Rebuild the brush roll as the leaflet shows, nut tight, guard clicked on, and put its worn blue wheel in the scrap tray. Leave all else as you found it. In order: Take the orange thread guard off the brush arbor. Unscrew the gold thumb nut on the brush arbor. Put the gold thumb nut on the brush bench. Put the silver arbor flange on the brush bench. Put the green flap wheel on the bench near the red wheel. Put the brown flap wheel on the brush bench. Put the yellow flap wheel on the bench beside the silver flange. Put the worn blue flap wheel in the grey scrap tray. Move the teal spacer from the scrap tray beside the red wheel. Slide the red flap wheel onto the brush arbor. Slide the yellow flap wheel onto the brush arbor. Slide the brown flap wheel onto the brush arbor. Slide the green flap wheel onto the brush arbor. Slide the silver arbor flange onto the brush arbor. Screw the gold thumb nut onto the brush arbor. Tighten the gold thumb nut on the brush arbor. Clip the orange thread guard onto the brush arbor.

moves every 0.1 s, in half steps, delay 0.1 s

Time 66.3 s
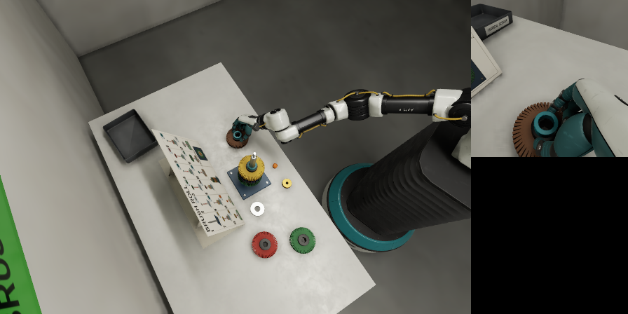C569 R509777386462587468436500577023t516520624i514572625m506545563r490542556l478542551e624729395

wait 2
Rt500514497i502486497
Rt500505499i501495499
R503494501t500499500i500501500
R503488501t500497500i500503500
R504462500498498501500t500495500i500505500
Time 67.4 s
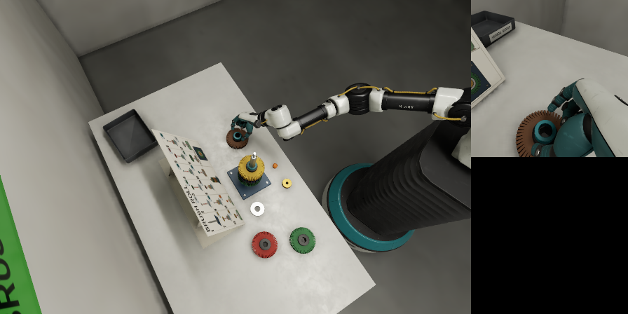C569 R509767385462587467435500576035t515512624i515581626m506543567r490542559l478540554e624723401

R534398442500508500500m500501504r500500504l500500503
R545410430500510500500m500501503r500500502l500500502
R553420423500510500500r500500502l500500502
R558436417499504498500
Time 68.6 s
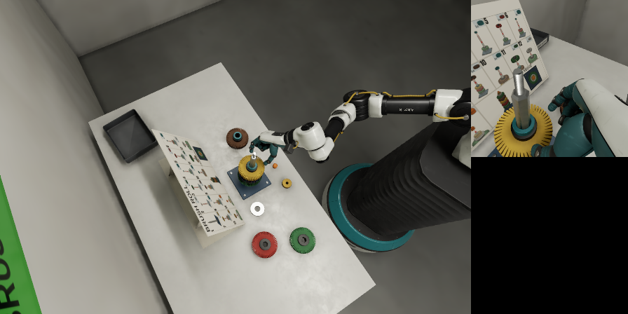C569 R526740345466587464427500568036t516512624i515581625m506544574r490540566l478539559e622728391

R484526475
R495516492498500501500
hold
Rt499501500
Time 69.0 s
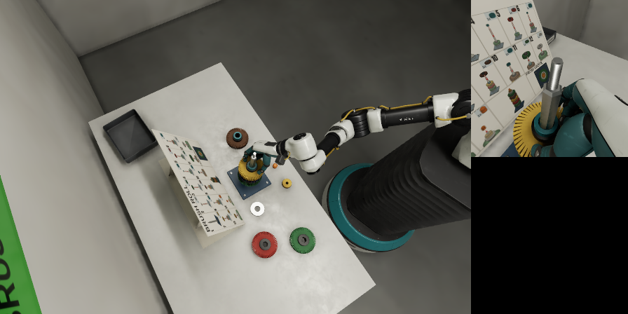C569 R521745339466587463426500568036t516512624i515581625m506544574r490540566l478539559e622733379

hold
hold
hold
Rt500506500i500494500
Rt500512500i500488500
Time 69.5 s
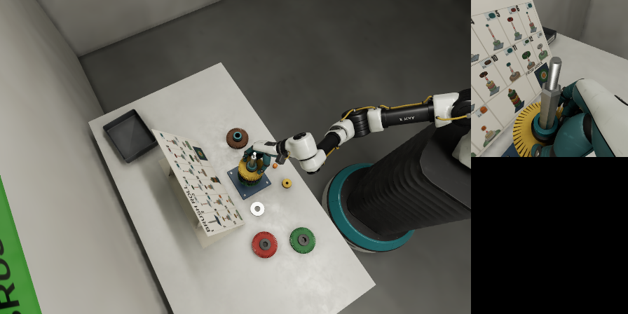C569 R521745339466587463426500568035t515512624i515581625m506544574r490540566l478539559e622733379

Ri500488500
Rt499511500i500488500
Rt499501499i500495499
Rt500508498i501489497m500500498r500500498l501500498
Rt501516496i502482495m500500497r500500497
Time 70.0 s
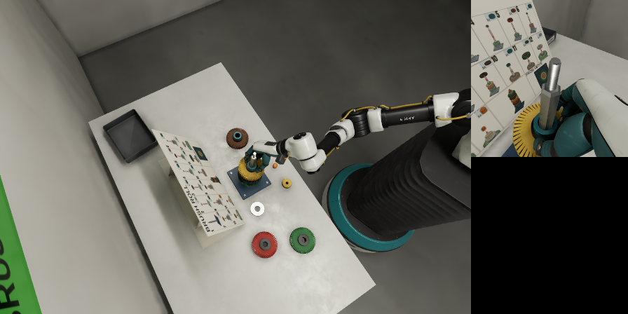C569 R521745339466586463426500568024t515519625i515573626m506544574r490540566l478539559e622733379

Rt501519496i502482495m500500497r500500497l501500497
Rt501520496i502481496m500500497r500500497
R504492500t501519496m500500497r500500497l501500498
R504486500m500500497r500500497l500500498
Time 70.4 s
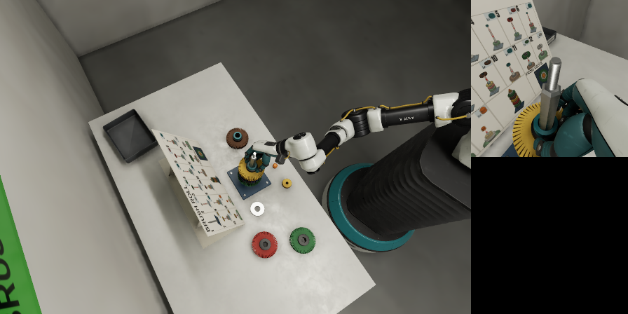C569 R521745339466586463426500568022t515520624i515572625m507544570r490540562l479539556e622733379

R503474501t501515497i502483496m500500497r500500497l500500498
R503464501t501513497i502485496m500500497l500500498
R503470501t501515497i503483496m500500497r500501497l500501498
Rt501510498i502489498m500500497l500501498
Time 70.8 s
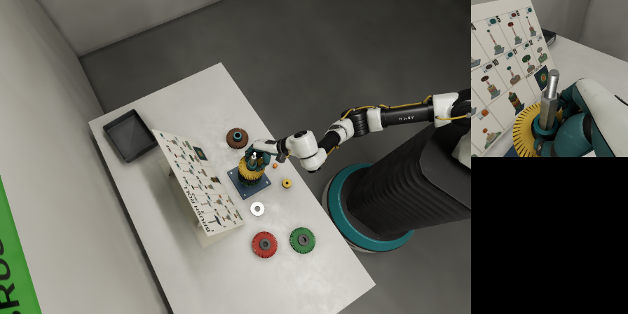C569 R521741339466587463427500568023t515520624i514572625m507544566r490540559l479540554e621732379

Rt500508499i501491499
Rt501508499m500501498r499501499l500501499
R504494500i501491498l500501499
R504482500r500502499
R504460500
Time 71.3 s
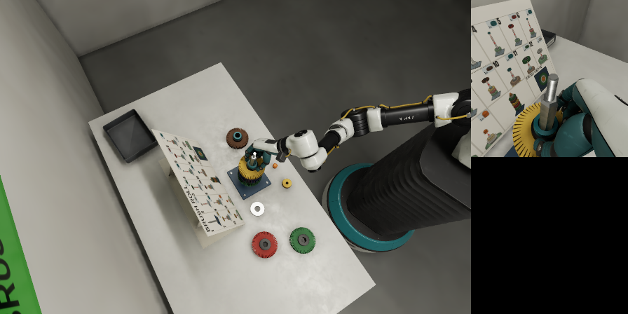C569 R521740339466587463426500568024t515519624i515572626m507545563r490541557l478541552e621731379

R503428501t501511498i502489498
R503404501t501513498i502487498
R503388501t501514497i502485497
R504382500t501516497i501483496
